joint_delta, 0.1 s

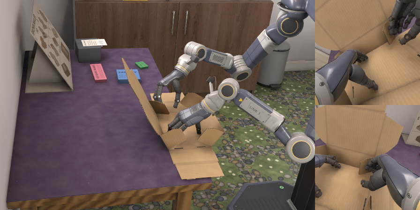R joints 30 37 -46 89 35 -67 35, 584 -90 53, 3 51 -86, 100 -6 0, 35, tips 15 21 124, 21 71 125, 4 72 125, -13 73 122, -28 74 110. L joints 14 33 -46 91 9 -77 38, 550 44 16, 3 -16 -99, -100 1 -3, 90, tips 16 7 125, 21 -98 126, 5 -98 124, -13 -100 122, -28 -100 105. Torso joints 497. Base. Camera 968 1250 876, -21 -83 -51, -98 21 7

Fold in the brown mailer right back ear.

R438513490468411515588501t500500500i500500500m500500500l500500500 L500492498483506508498498t500496501i500500500m499498501r500501500l500500500 T499 B500500500
